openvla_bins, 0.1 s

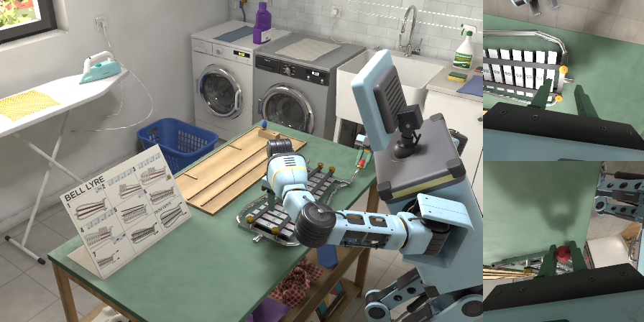R 507 18 2105, -38 92 -6, 81 30 -50, 25. L 116 143 1662, -1 86 52, -64 39 -66, 44. Base. Camera 1145, 0 -86 -51

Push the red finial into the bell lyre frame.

127 129 128 128 128 128 0 128 128 128 128 128 128 103 128 128 128
